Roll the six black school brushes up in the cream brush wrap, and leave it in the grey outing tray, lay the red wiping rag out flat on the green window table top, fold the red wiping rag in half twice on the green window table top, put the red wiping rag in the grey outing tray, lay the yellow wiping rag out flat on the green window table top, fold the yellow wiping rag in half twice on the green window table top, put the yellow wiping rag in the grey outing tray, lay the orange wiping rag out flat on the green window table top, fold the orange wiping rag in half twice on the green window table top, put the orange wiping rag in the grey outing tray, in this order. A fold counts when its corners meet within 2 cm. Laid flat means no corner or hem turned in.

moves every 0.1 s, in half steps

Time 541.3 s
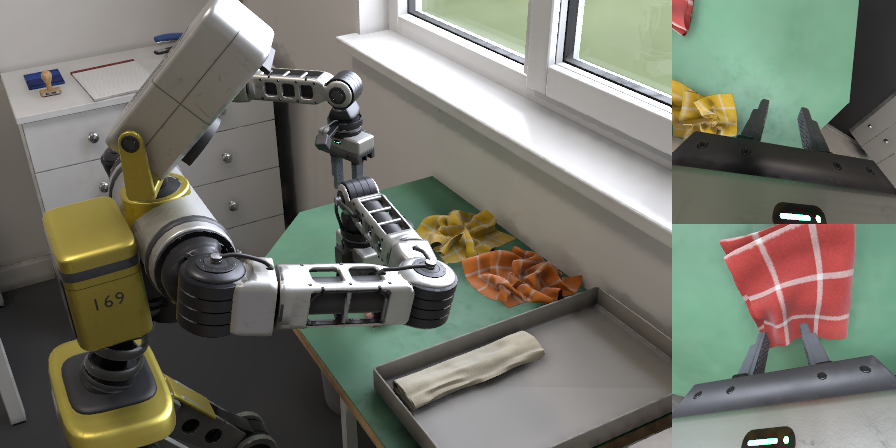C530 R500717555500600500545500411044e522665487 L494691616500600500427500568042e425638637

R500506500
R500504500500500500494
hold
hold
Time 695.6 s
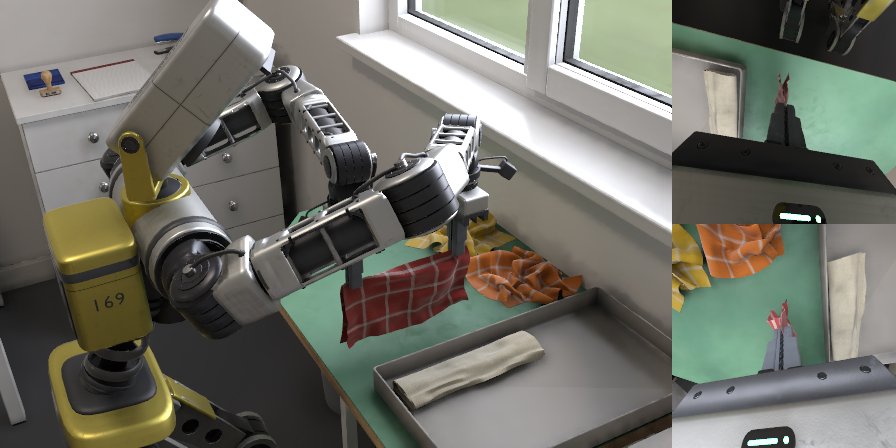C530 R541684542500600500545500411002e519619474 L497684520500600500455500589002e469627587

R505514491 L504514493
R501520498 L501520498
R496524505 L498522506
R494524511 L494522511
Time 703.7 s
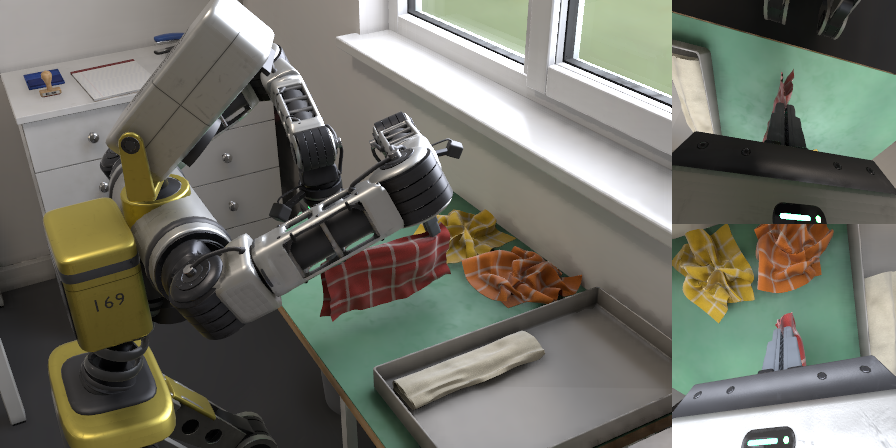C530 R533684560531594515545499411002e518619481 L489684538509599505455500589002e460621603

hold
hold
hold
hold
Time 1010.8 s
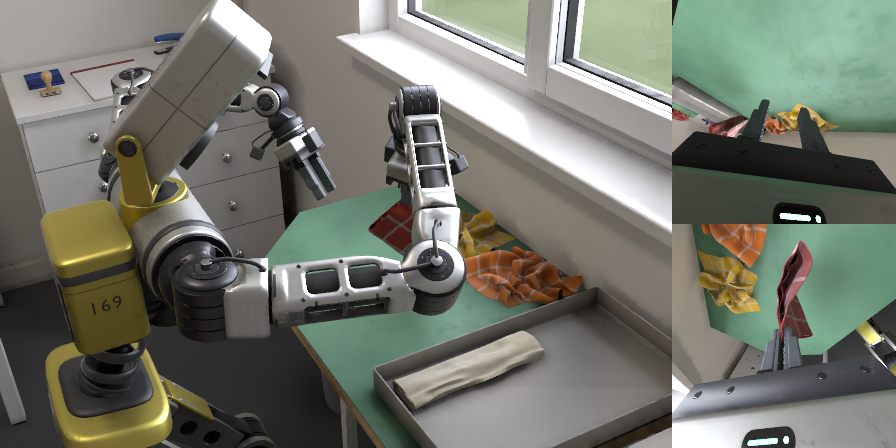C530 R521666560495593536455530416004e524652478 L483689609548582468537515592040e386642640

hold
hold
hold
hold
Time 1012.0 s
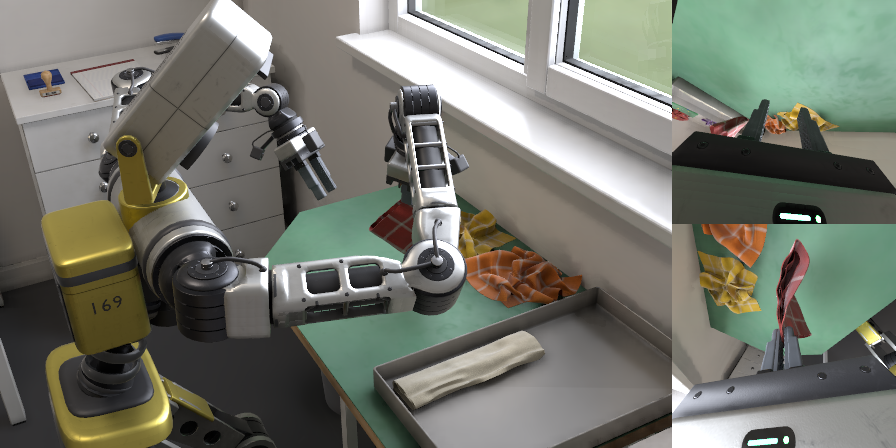C530 R522666560495593536455530416004e524652478 L483689610548582468537515592040e386642640

R505500491501504498500
R511498480501508496500
R518498472499512496500
R520498471499514496500
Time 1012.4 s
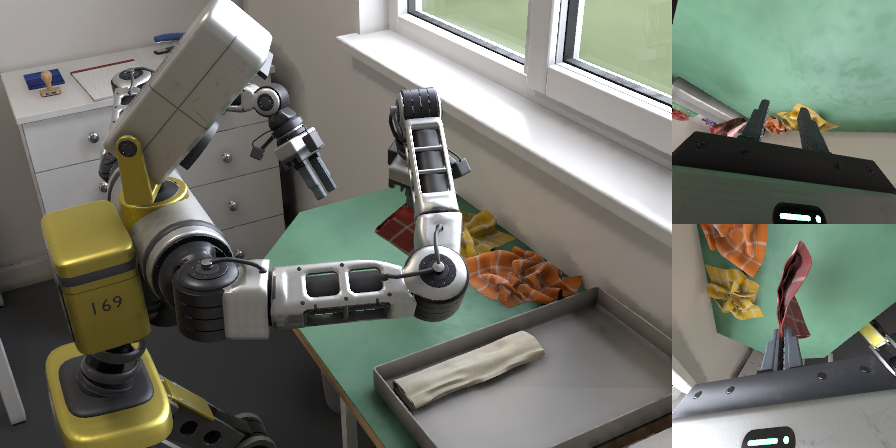C530 R524666556500593536451532419004e525652475 L483689610548582468537515592040e386642640

R523498470500514494500
R526498467500514494500
R529500464498516495500
R530500462498518495500
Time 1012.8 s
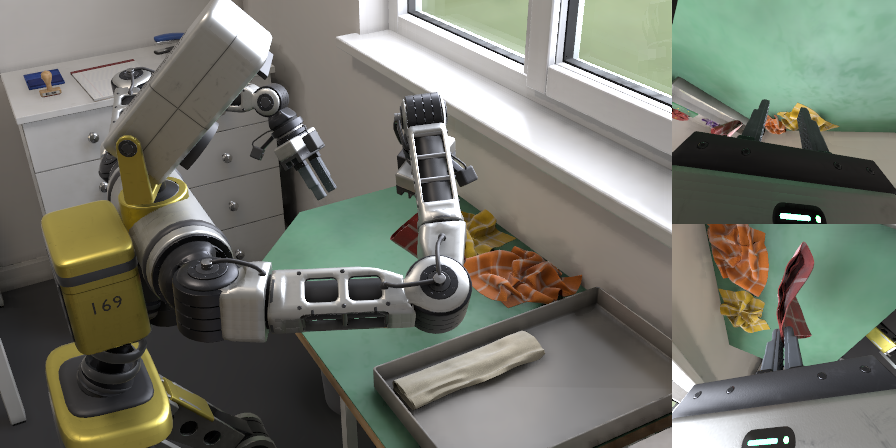C530 R530666548508593535443533425004e525652468 L484689610548582468537515592040e386642640

R533500458498520493500
R539500454498522493500
R547502448498524493500
R553502444498524493500
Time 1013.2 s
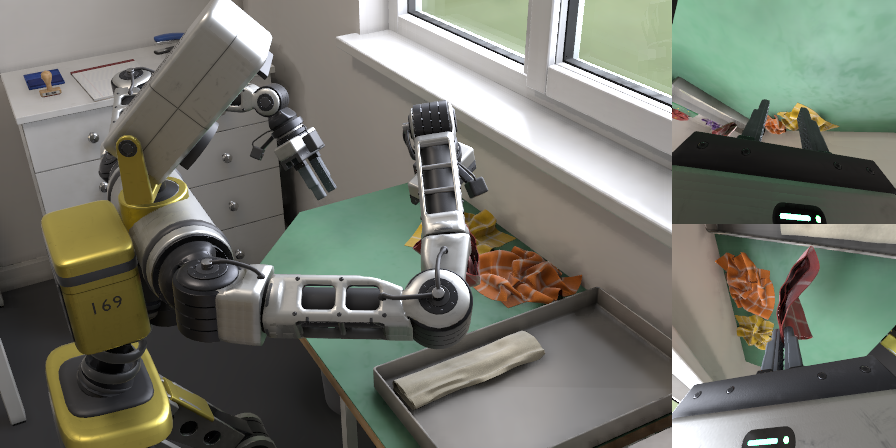C530 R539666538519593532434536434004e525652460 L483689610548582468537515592040e386642640

R557502439498526493500
R561500438496528492500
R563502439496528494500
R563502439496526494500
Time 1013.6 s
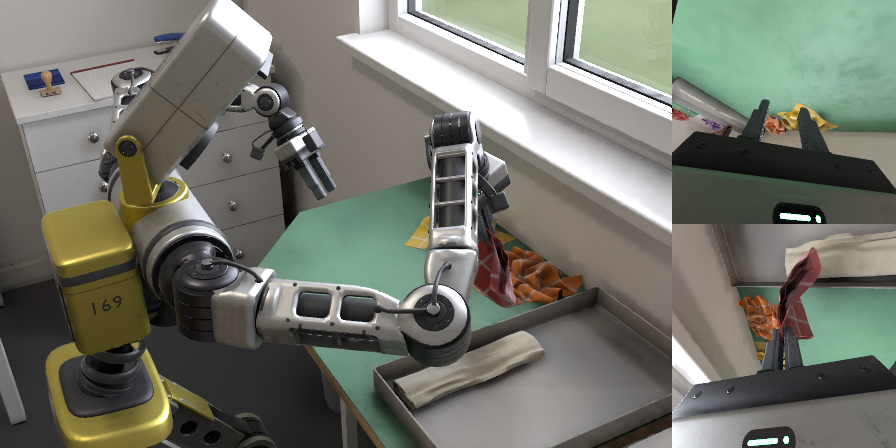C530 R552666525528592525424538448004e523652451 L483689610548582468537515592040e386642640

R562504443496526494500
R562504449496526492500
R562504454496524492500
R564504456494522492500
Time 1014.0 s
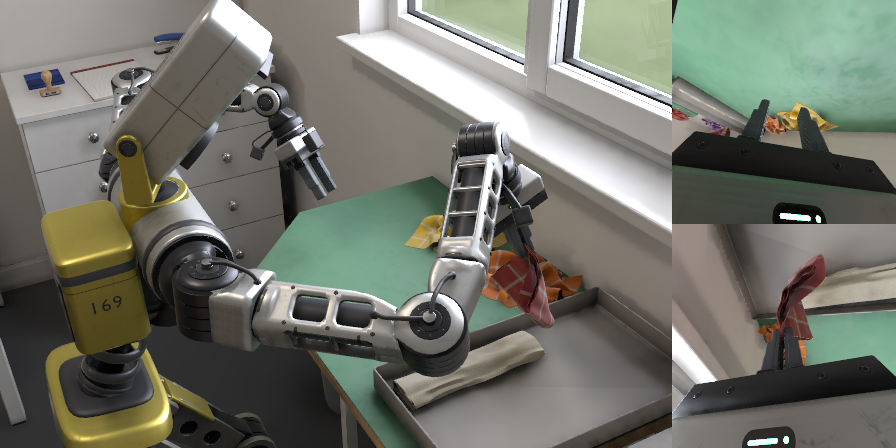C530 R565667514537591517417540461004e522652447 L483689610548582468537515592040e386642640

R567506459494522494500
R568508462496522494500
R569512466496522492500
R565512469496520492500
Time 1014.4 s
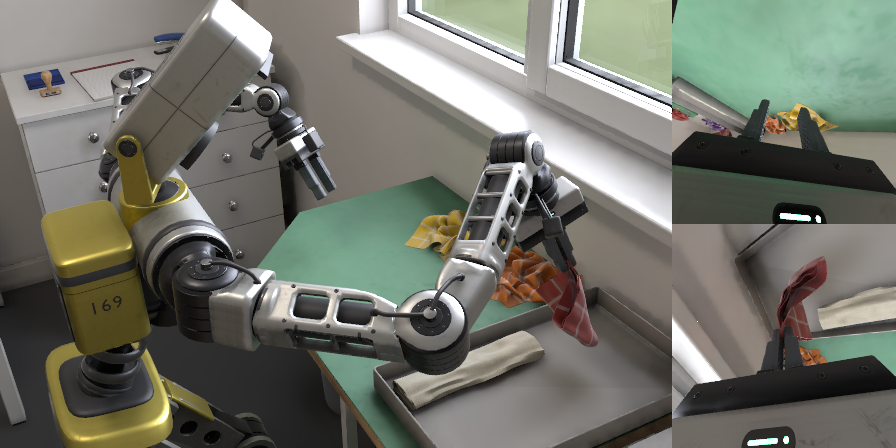C530 R580669507543590507414543473004e522651447 L483689610548582468537515592040e386642640

R557512475496516492500
R549512481496514494500
R539514486498512495500
R533514490499508496500
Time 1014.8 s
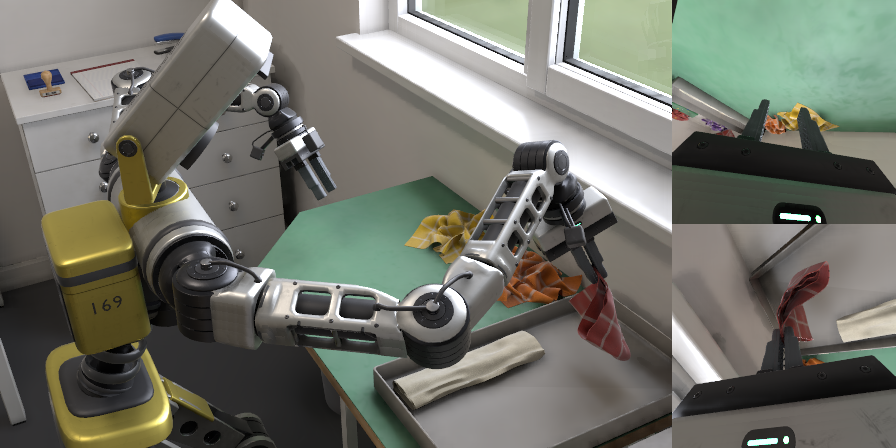C530 R590672503546589501413546480004e523651450 L484689610548582468537515592040e386642640

R529518491499508496500
R528520493499508497500
R523520495499506497500
R520520496499504497500
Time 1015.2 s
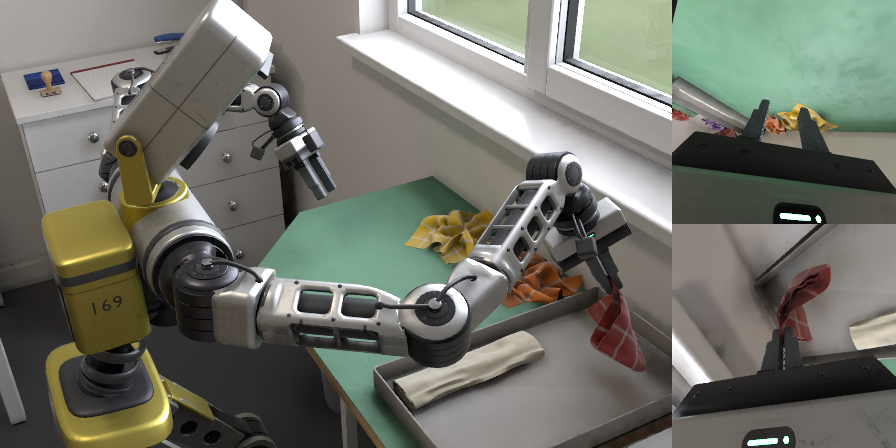C530 R595676502548588498413547484004e523652452 L484689610548582468537515592040e386642640

R516524497
R513524500501502498500
R506514500
hold
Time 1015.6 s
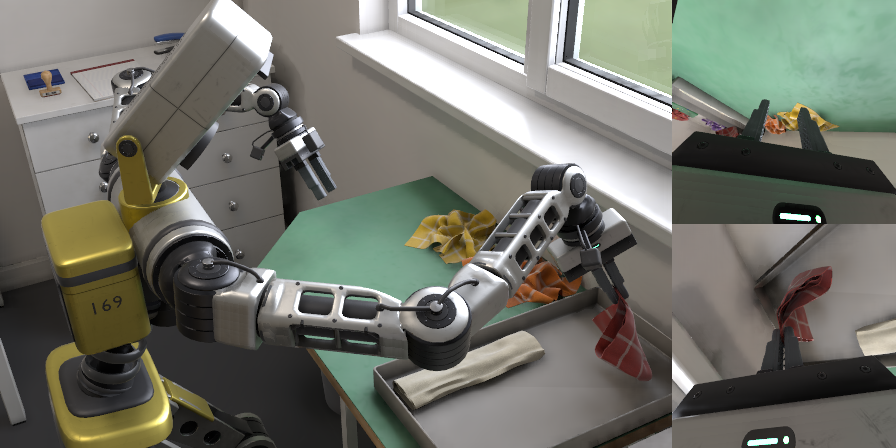C530 R597680501549587498414548485004e523654453 L484689610548582468537515592040e386642640

hold
hold
hold
R498500499
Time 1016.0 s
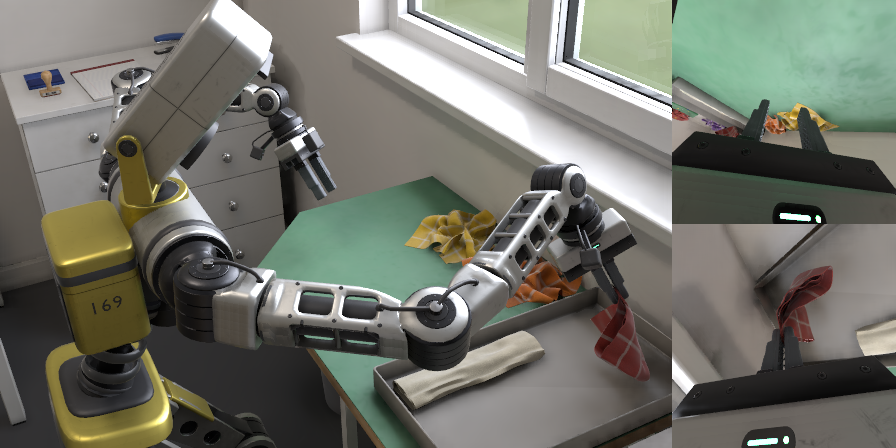C530 R597680501549587498414548485004e523654453 L483689610548582468537515592040e386642640

hold
R498500499
hold
hold
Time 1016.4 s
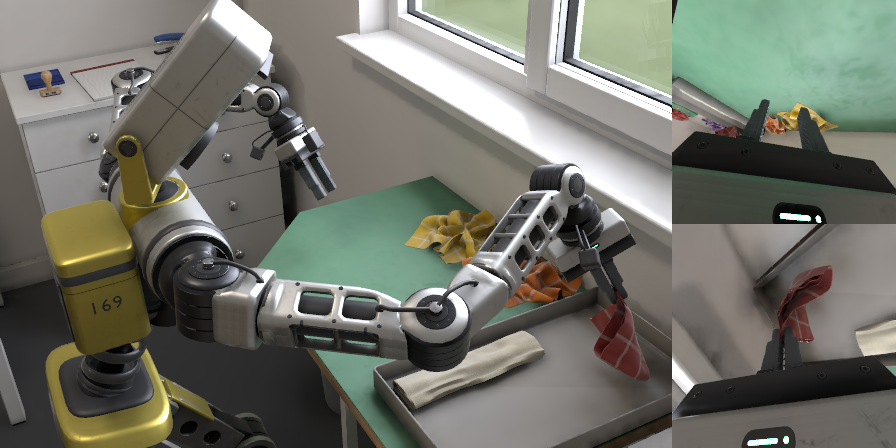C530 R597680501549587498414548485004e523654452 L483689610548582468537515592040e386642640

hold
R494494492504502508500
R491490484507506515500
R490486480511506518500
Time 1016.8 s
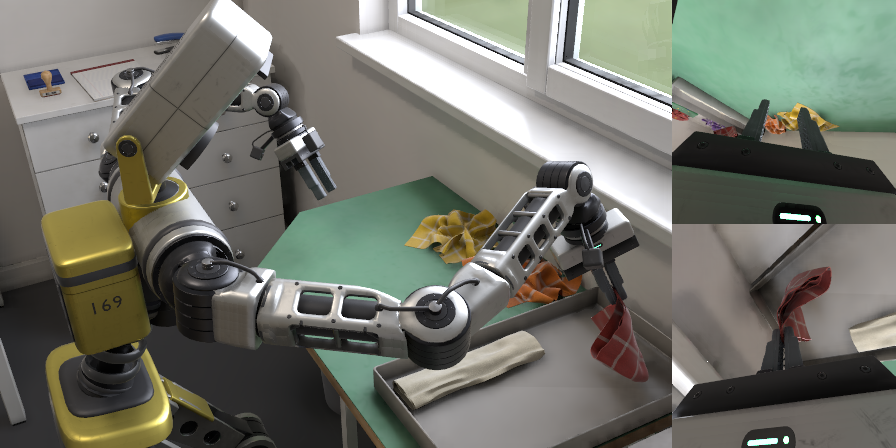C530 R596679499543590500410542489004e523653452 L483689610548582468537515592040e386642640

R489486482511506518500
R489488482510508520500
R491490484510508520500
R493492485511506518500
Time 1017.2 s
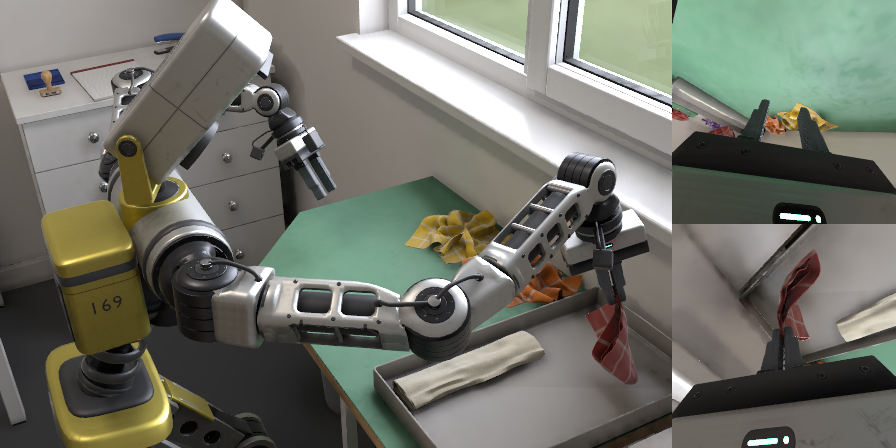C530 R594676495529595505405529496004e524651453 L484689610548582468537515592040e386642640

R493494483511506517500
R493496483511508517500
R493498483511508518500
R493498485511508518500
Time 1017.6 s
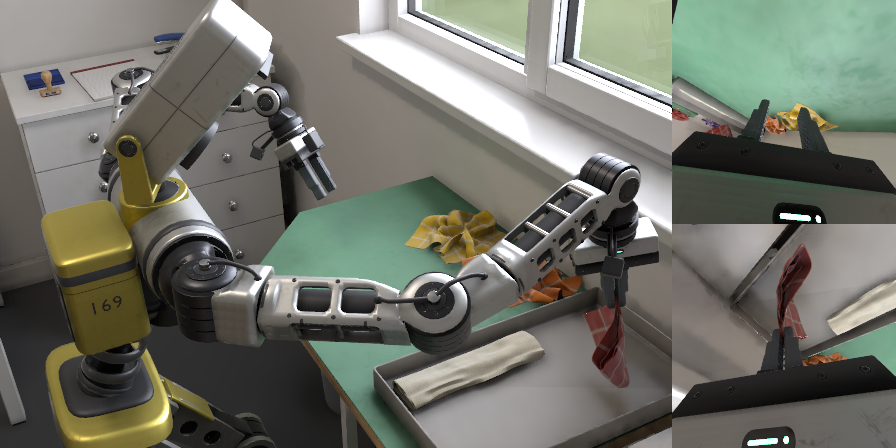C530 R592676492517598512401517503004e524649454 L483689610548582468537515592040e386642640

R494498485511508517500
R495498484511510517500
R494498485513510517500
R496498486513508517500
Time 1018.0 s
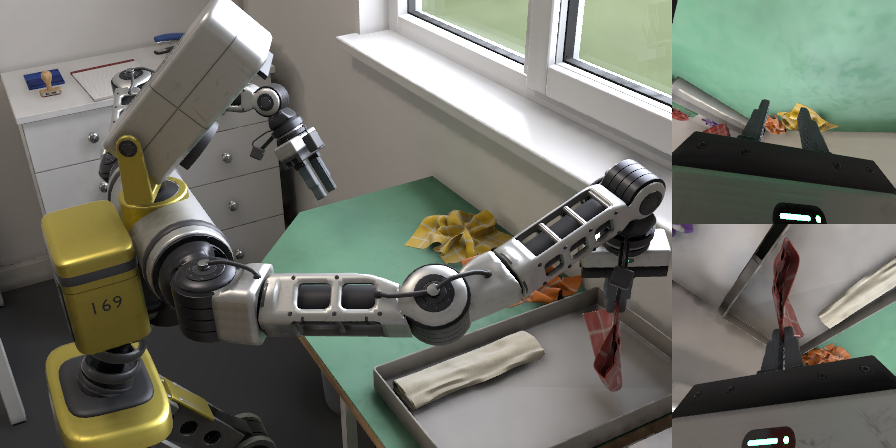C530 R591675488506598520401504511004e524647455 L484689610548582468537515592040e386642640

R496498486512508515500
R499500491508506509500
hold
hold
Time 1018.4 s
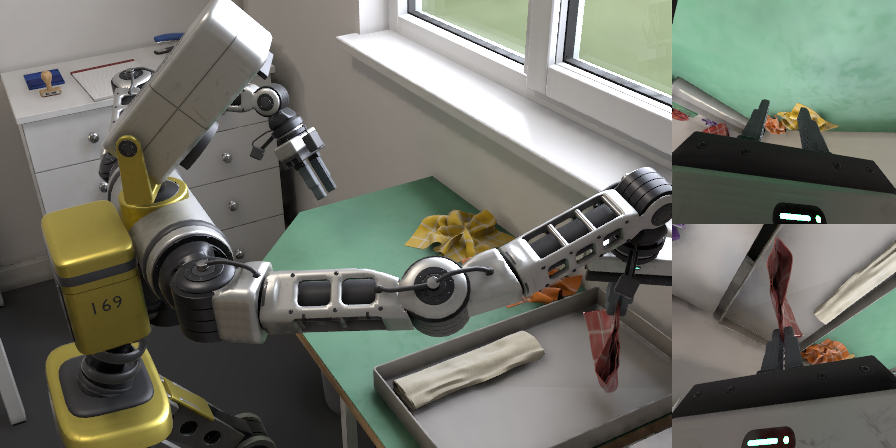C530 R591675487501597525401498514004e524645457 L484689610548582468537515592040e386642640

hold
hold
hold
R498508499
R496516499
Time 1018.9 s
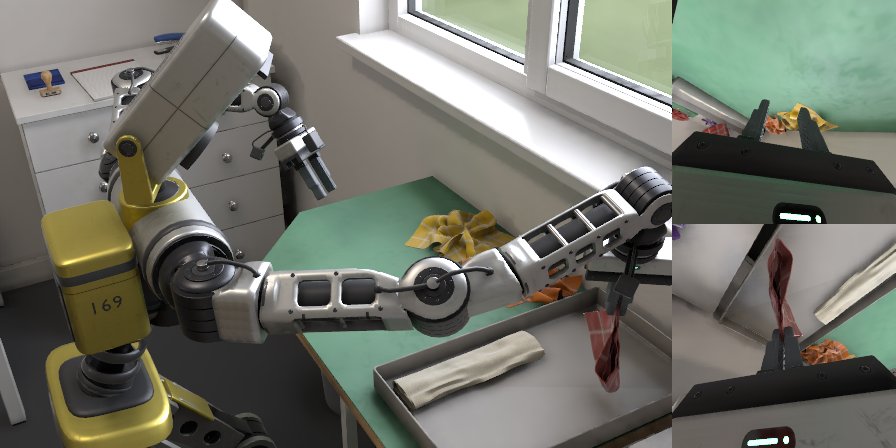C530 R591676487501597524401498514004e524646457 L483689610548582468537515592040e386642640

R496520499499500497500
R496520499
R494520500499500496500
R492520499
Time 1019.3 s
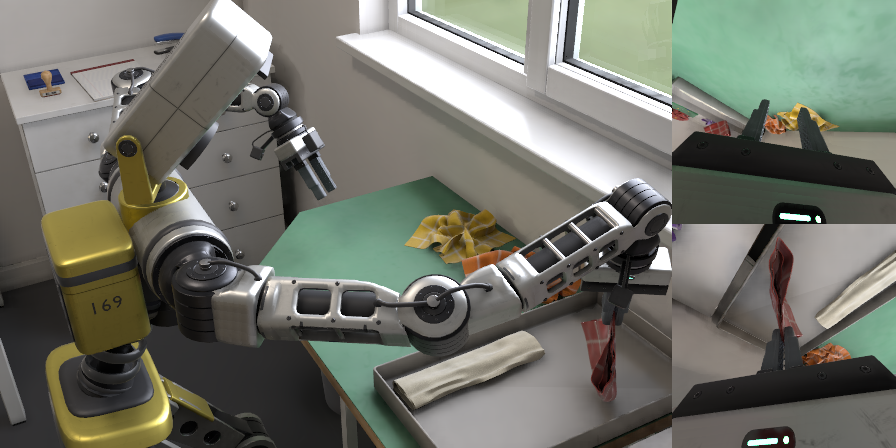C530 R590680487504597524401500514004e523650452 L484689610548582468537515592040e386642640

R489520501499500496500
R487520502499500496500
R485520501500500494500
R482520502498500493500
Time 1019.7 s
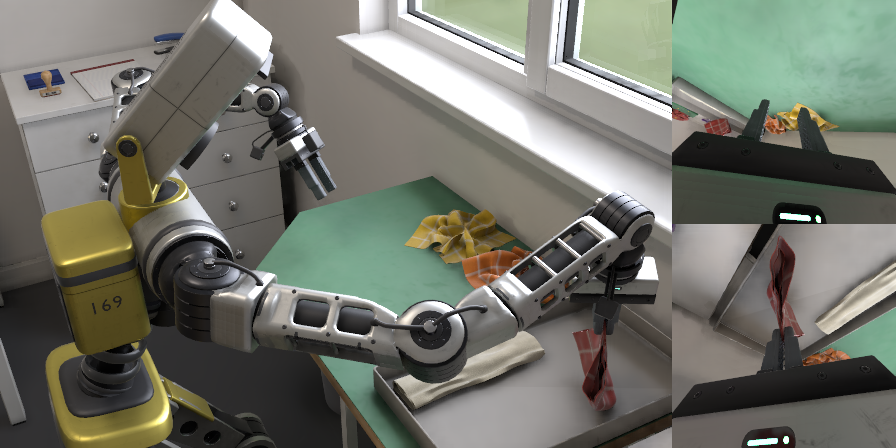C530 R587684487507597523401504514004e522655446 L483689610548582468537515592040e386642640

R480520504498500493500
R480520504498500493500
R480520502499500491500
R480520504498500489500
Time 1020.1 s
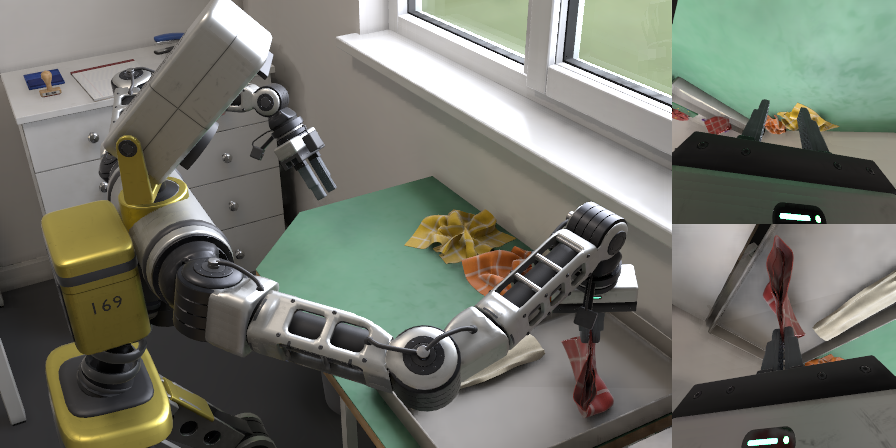C530 R583688488513597522402511514004e519660439 L484689610548582468537515592040e386642640

R480520504498500489500
R480518504498500489500
R478518503498500489500
R478518503498500489500
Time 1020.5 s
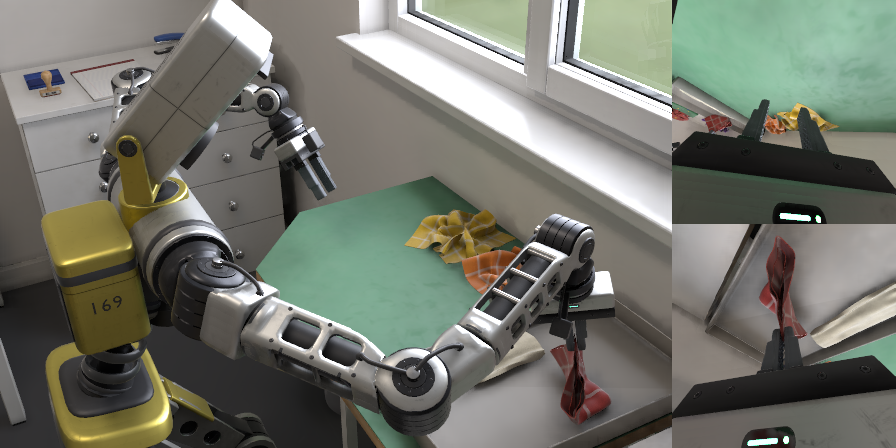C530 R579692488522596520403520513004e515662432 L484689610548582468537515592040e386642640

R487512502498500493500
R496504501
hold
hold
R500500500
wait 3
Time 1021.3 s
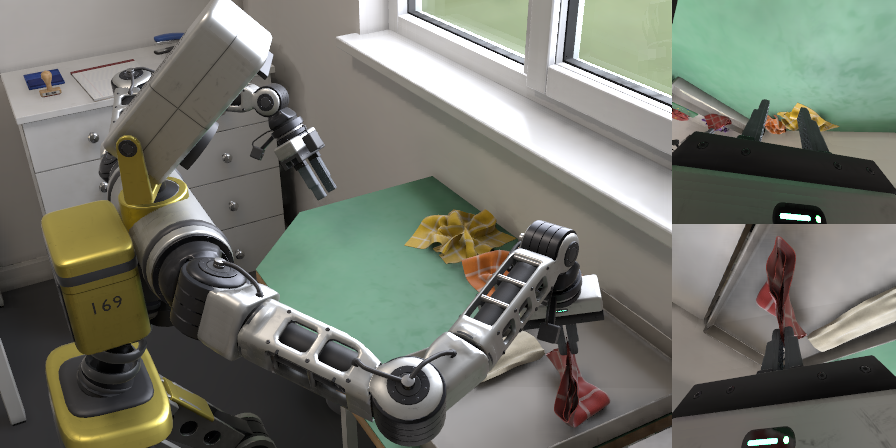C530 R577694489525595519404523513004e514663430 L483689610548582468537515592040e386642640

R491508501498500495500
R482516502497500490500
R478518503498500489500
R478516503498500489500
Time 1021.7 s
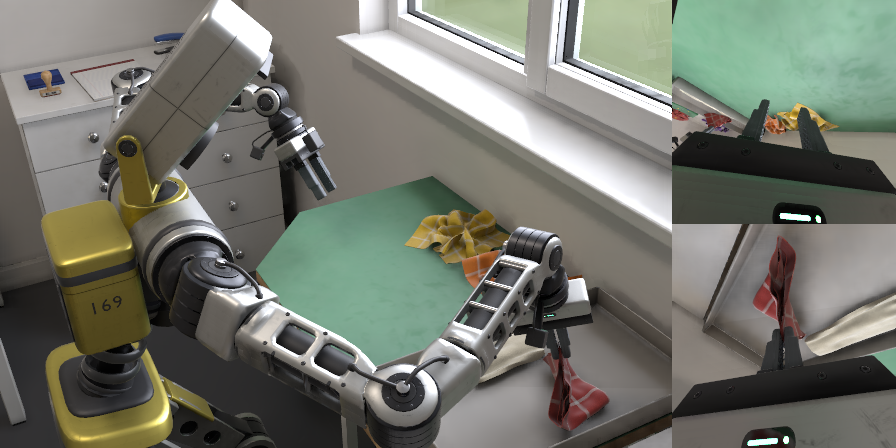C530 R574696489530594517405528513004e512664427 L483689610548582468537515592040e386642640

R478518503498500489500
R478518503498500489500
R480518504498500489500
R480518504498500489500
